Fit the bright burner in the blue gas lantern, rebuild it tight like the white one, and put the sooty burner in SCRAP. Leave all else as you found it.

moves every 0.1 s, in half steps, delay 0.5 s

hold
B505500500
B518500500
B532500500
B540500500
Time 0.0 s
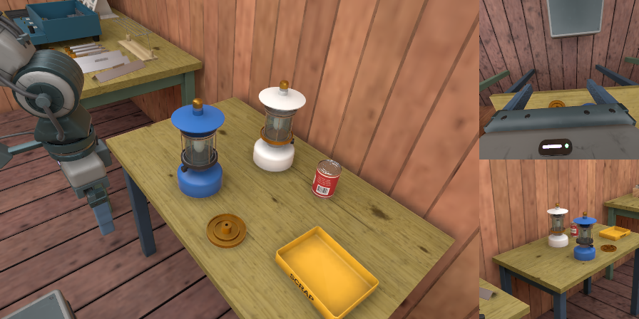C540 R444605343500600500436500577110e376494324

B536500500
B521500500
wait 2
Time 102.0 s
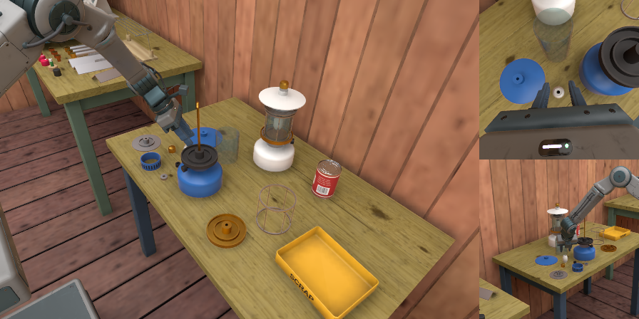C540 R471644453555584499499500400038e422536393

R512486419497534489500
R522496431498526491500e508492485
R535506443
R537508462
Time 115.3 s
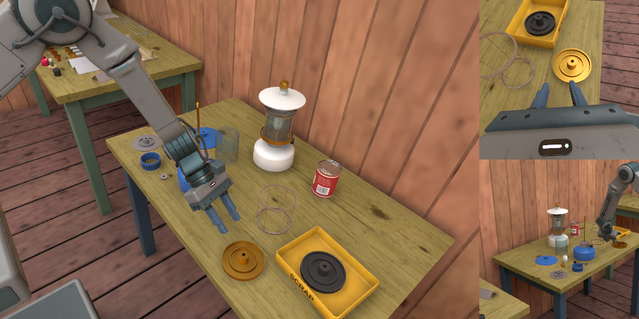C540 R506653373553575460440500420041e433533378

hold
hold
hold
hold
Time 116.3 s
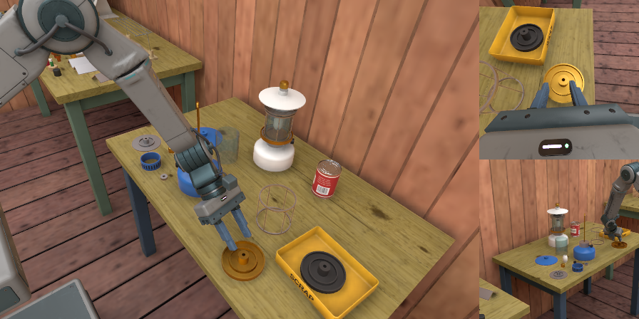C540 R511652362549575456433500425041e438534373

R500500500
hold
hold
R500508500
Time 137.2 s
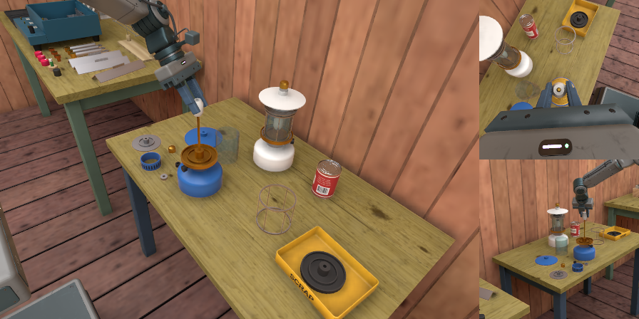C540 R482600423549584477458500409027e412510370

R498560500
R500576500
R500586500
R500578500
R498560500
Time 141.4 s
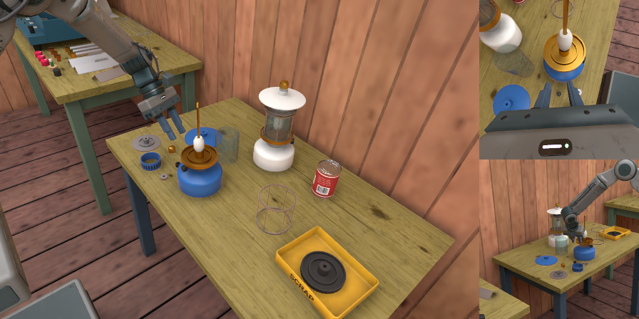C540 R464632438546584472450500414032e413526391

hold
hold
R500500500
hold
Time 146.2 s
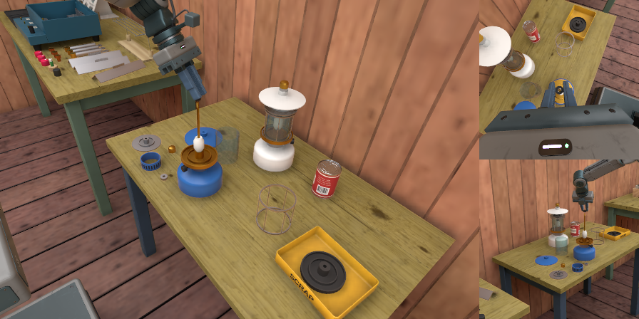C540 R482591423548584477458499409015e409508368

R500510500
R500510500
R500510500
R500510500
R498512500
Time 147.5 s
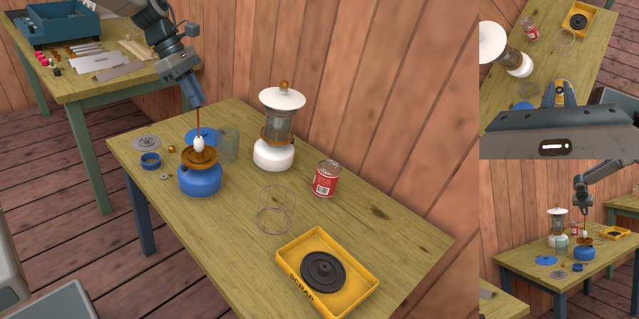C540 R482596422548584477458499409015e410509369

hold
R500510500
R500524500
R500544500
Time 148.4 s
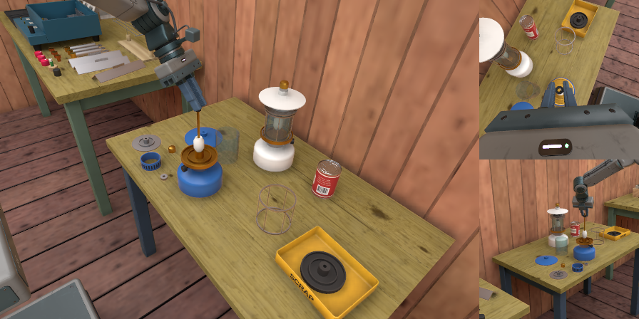C540 R482599422548584477458499409015e412510370

R500522500
R500514500
hold
hold
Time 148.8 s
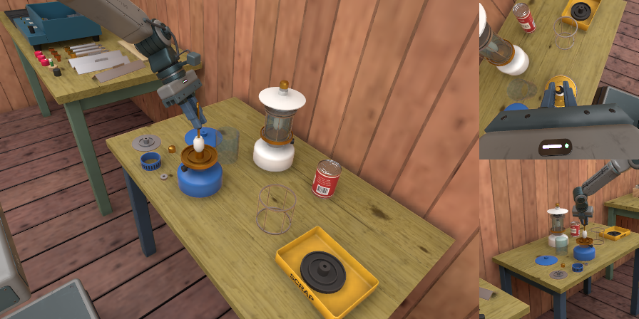C540 R482611423548584477458499409015e415515374

hold
R500502500500500500517
hold
hold
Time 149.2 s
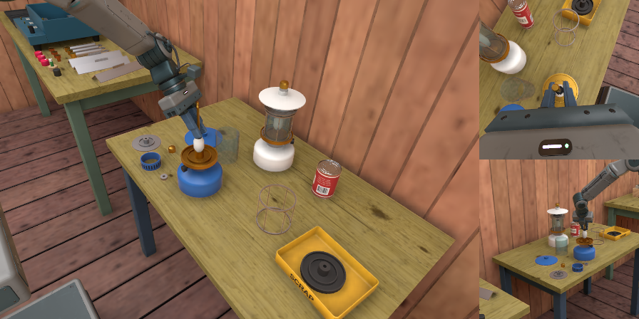C540 R482619422549584477458499409015e416517377

hold
R498498500
R491492504
R479486509
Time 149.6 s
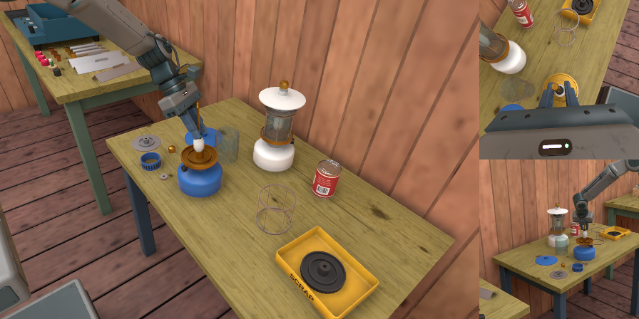C540 R482619422549584477458500409032e416517377

R462476519
R451466529
R463466540
R488476547500500500540
R529492557500498500540
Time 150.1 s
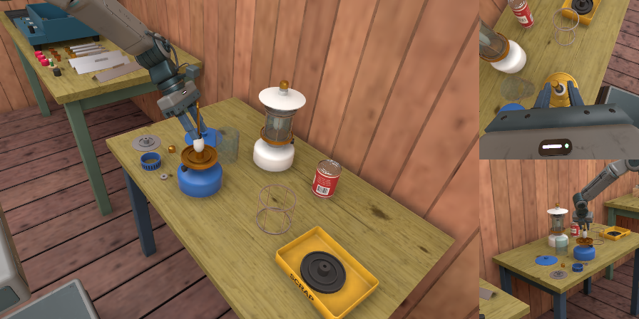C540 R481619423549584477458500409032e416517377

R560502565500496500540
R580510566500496500523
R587514565500496500500
R585520563500496498500
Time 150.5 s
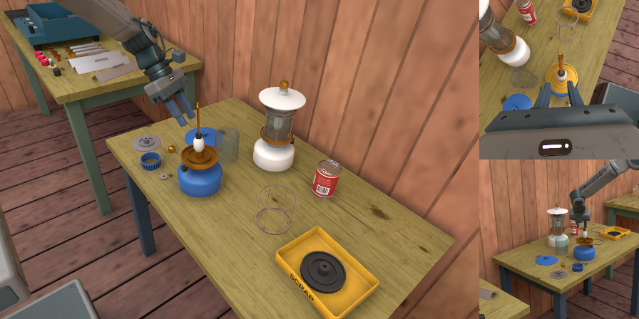C540 R473612430549584477458500409038e411514377

R580530559500494498500
R559546544
R537558526500496498500
R516568510500496498500
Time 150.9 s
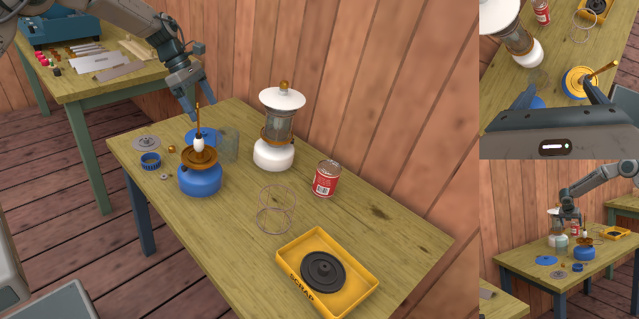C540 R486613443549585478460499408095e418524385

R505572503
R500560498
R500538498
R498516500
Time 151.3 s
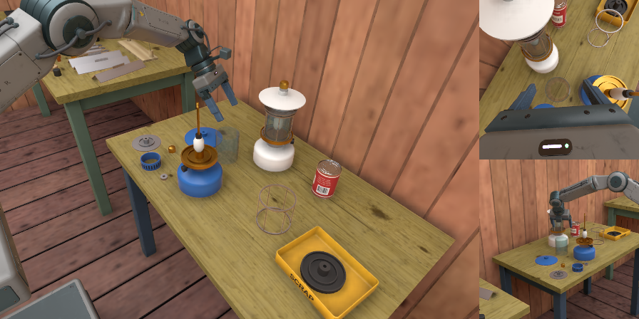C540 R500621453549585479462499407095e427542394

hold
R500500500
hold
hold
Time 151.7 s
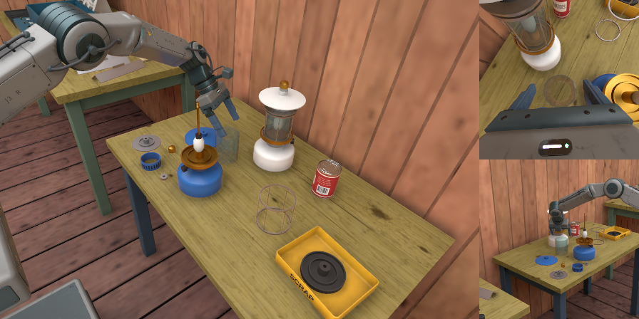C540 R502634454550584480464499407095e429551397

hold
R500512500
R500524500
R500538500
R500542502
R498534501
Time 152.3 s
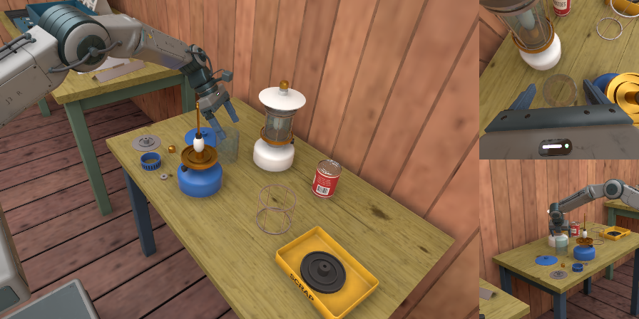C540 R501635454550584480464500407095e429551397

R500516500
hold
hold
R500500500500498500478
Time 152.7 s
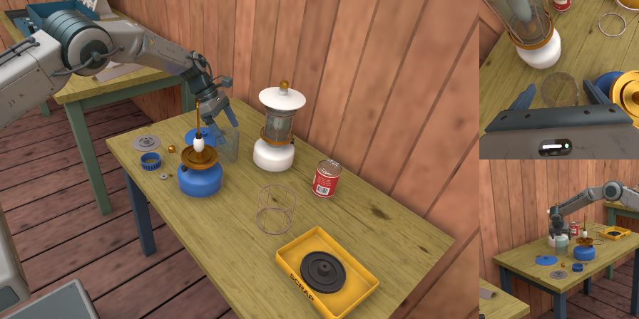C540 R501641454550584480464500407095e429554398

hold
hold
hold
R500500500500500500495
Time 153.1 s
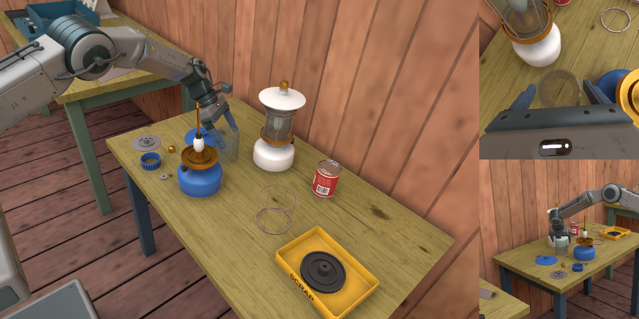C540 R501644454550584480463500407095e430557399

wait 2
R500488500
R498472500
R497442495502502500500
R493418488
R490398481500502500500e492434467
R487392476
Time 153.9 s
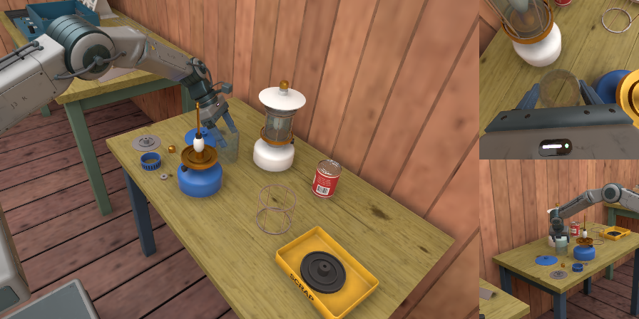C540 R501644454550584480464500407077e430556399

R488390472500504500500
R485390471
R485392471500504500500
R485392471
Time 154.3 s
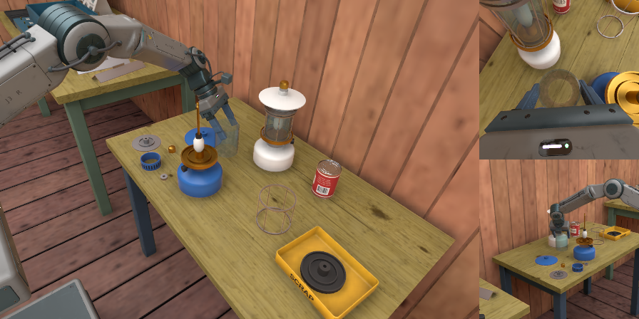C540 R501634453550585481464500407077e428549397

R486392474
R485392471500502500500
R484394467500504500500
R479400460500504500500
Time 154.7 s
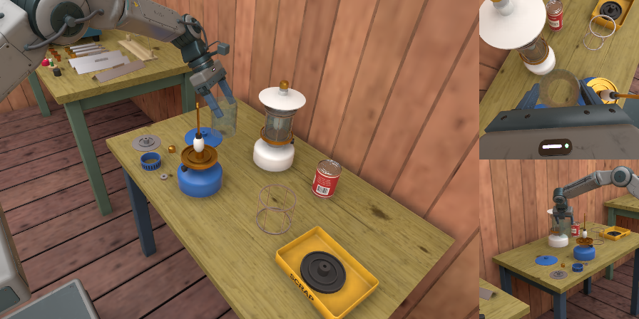C540 R498611448550584480462500407077e425534389

R470416449
R460438438500502500500
R455472433500504500500
R460506438
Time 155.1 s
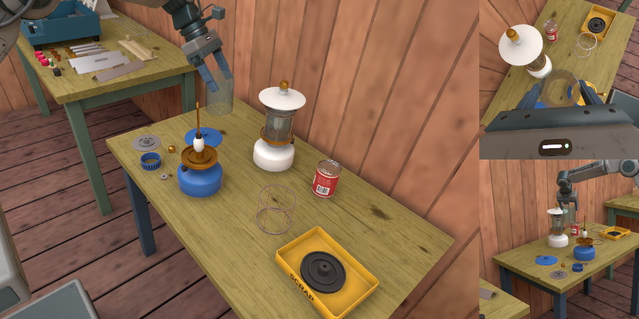C540 R495589442549585479461500408077e420523381

R473540458
R488562481
R497588495
R498602500
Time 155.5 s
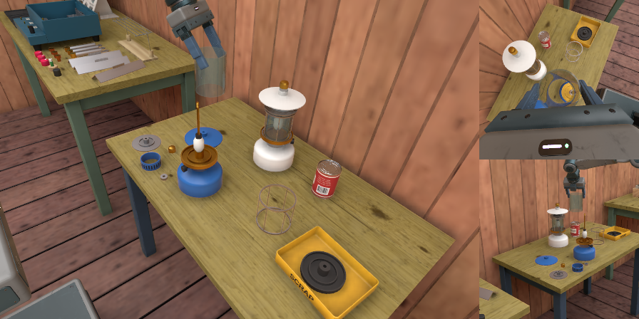C540 R488572432549585478459500409077e412511371

R498608500
R498608500
R498600500
R498586501
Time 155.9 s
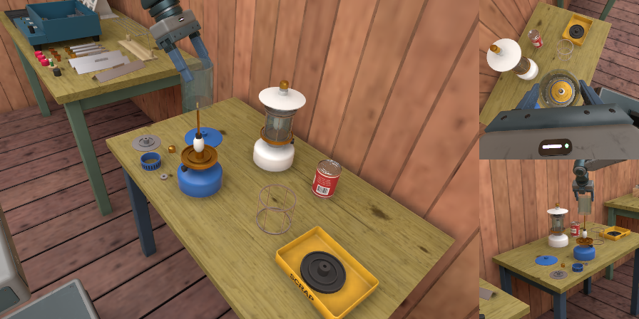C540 R483578422549584478458500409077e407506365

R498560500
R498538500
R498516500
hold
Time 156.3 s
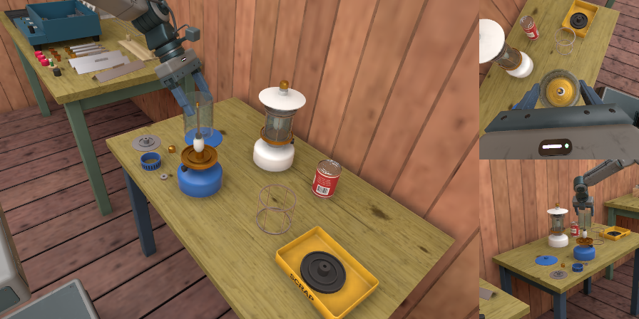C540 R483601422549584477458500409077e412511370

hold
R500496500
hold
hold
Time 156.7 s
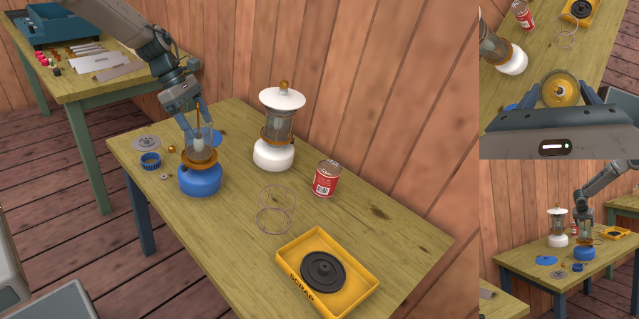C540 R482615422549584477458500409077e415515375

hold
R500500500
R502502500
R502506500
R500506500
R498508500
R498508500e508504500
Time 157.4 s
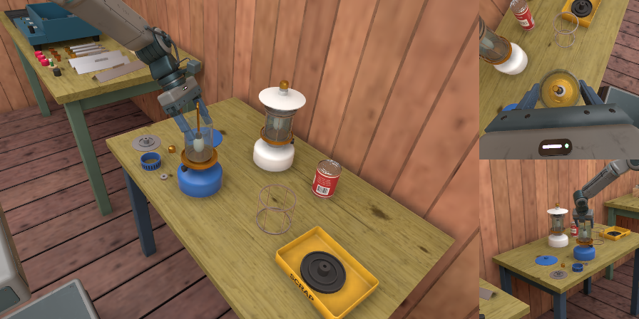C540 R482616422549584477458500409077e415516375

R500508500
R500506498
R500504498
R498498500
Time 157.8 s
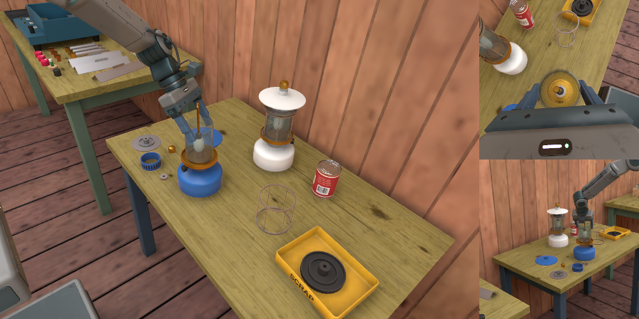C540 R483617422549584477458500409077e416516376

hold
hold
hold
hold
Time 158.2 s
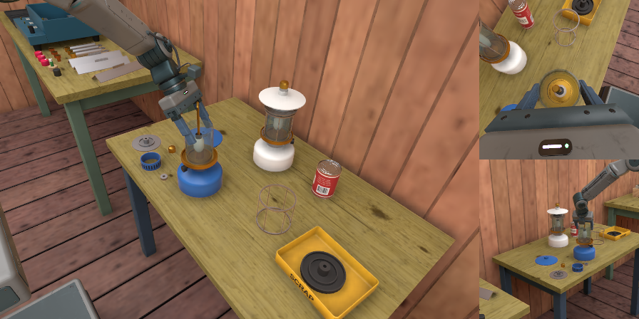C540 R483619422549584477458500409077e417517376

R500498500
R500500500500500500518
hold
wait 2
R500496500
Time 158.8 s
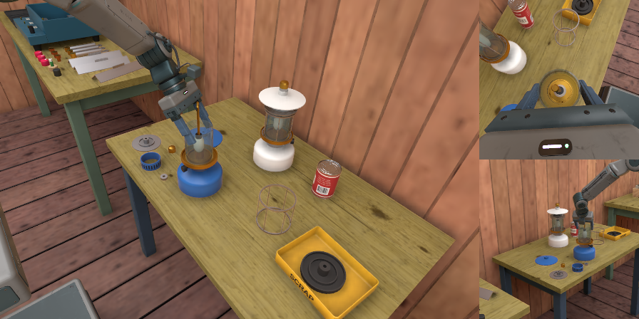C540 R483619422549584477458500409077e417517376

R500486500
R500472498
R505454497
R517442490500502500500
R542442472500508500500
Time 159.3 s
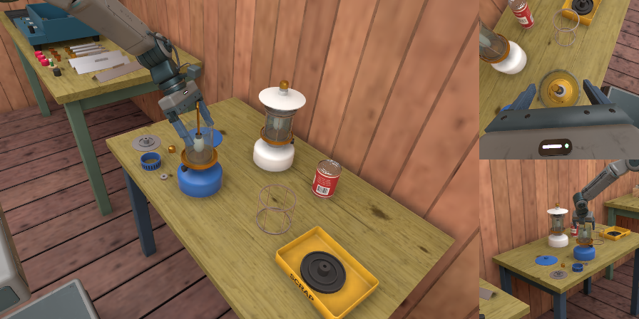C540 R483619422549584477458500409095e417517376

R565450455500512500515
R580460444500514500500
R585472441500514500500
R589492440500516500500
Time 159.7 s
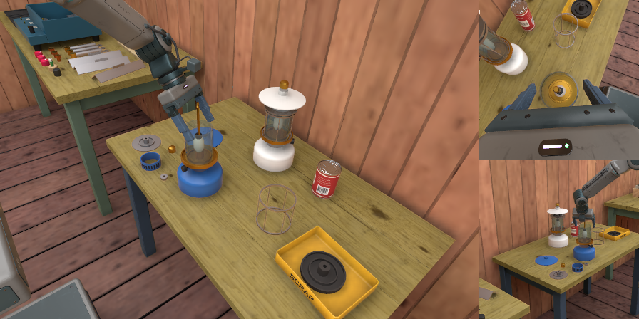C540 R483615422549584477458500409095e416515374

R589514442500516500500
R582540446498516500500
R572558450499514498500
R568572453500514498500
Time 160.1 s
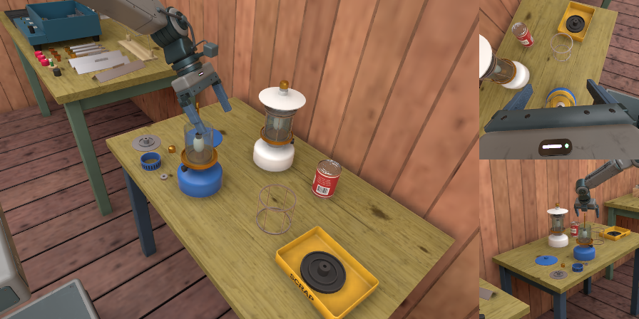C540 R495602414547585474451500413110e418513368

R563578456500514498500
R560580457500514500500
R555580462500514500500
R547574469500510500500
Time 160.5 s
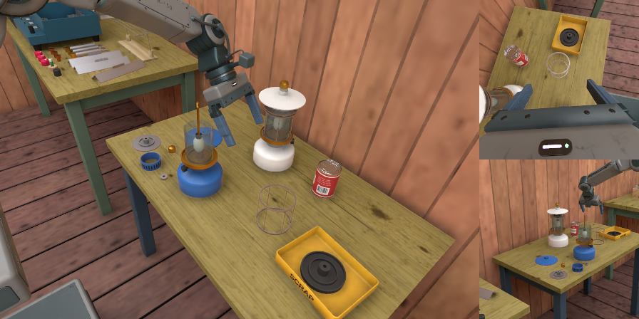C540 R513605402543585468442499419110e428520367

R535566478500506498500
R519548488
R507530496
R500512498500500500500
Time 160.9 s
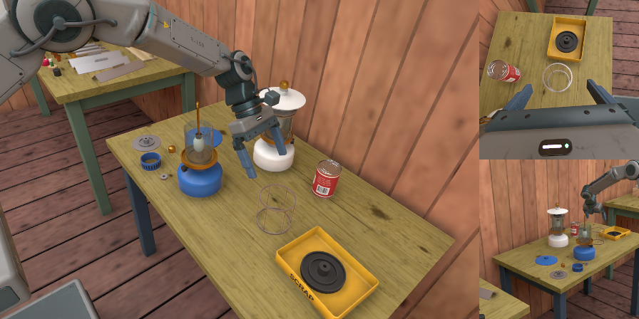C540 R527621393540584464433499426110e439533368

hold
hold
hold
hold
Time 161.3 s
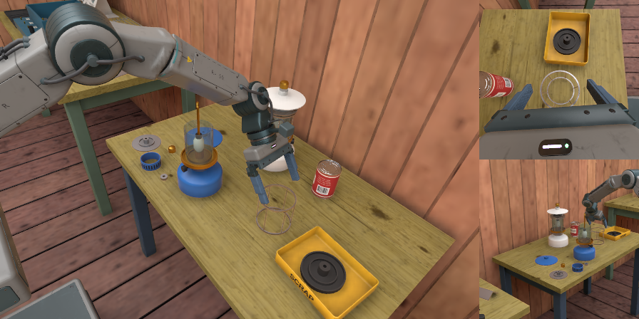C540 R535635388538584462429500429110e447544369

R500510500
R500522502
R500534502
R498538500
R498528500
hold
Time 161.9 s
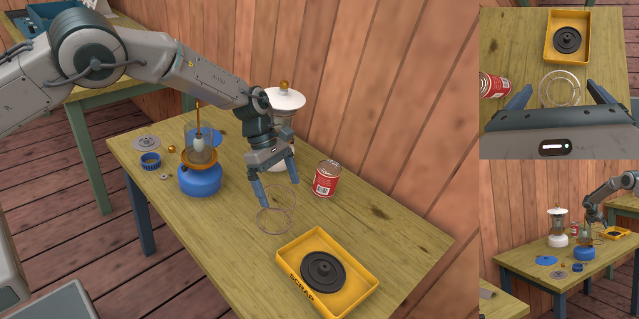C540 R535636387538584462429500429110e447545369

R500502502
R500500500500500500480
hold
hold
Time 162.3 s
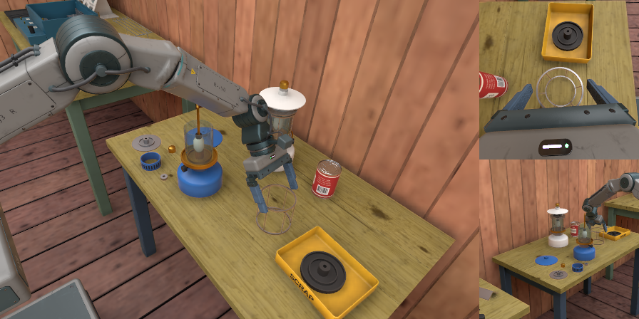C540 R535641388538584462429500430110e448548370

hold
hold
hold
R500488500
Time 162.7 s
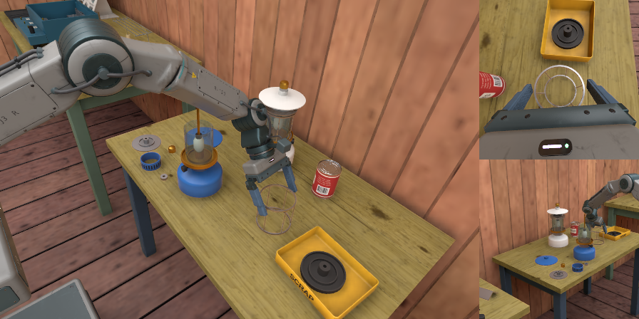C540 R535644388538584462429500430110e448549371

R498472501
R490446508
R480426515500496500500
R467410525500492500500
R456406528500490500500
R450406533500490500500
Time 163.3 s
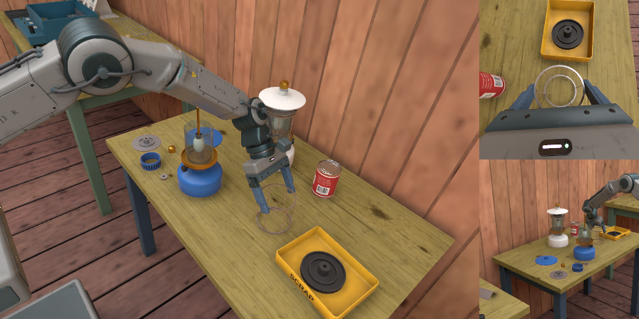C540 R535643388538584462429500430094e448549371

R450406535500488500500
R450408535500488500500e454442484
R450408533500490500500
R450408533500490502500
